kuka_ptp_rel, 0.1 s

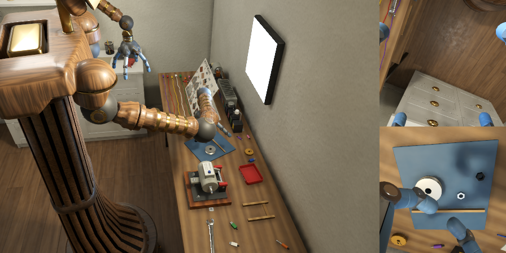R joints 9 64 -96 78 60 -82 19, 664 93 939, 7 -6 -100, 59 81 -1, 25, tips 0 -22 163, 140 0 163, 0 22 163, -146 0 157. L joints 107 124 -111 140 100 -51 83, 329 529 1215, 0 0 -100, -49 -87 0, 195, tips 0 110 179, 110 0 179, 0 -110 179, -110 0 179. Torso joints 534. Base. Camera 72 -1170 2166, 28 71 -64, 94 -34 2

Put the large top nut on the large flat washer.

R: PTP_REL {A1 -2.99, A2 -0.72, A3 1.19, A4 -5.57, A5 1.13, A6 1.86, A7 -3.02}
R: GRIP(25.5)
L: PTP_REL {A1 -0.01, A2 0.00, A3 -0.02, A4 0.03, A5 -0.05, A6 0.02, A7 0.06}
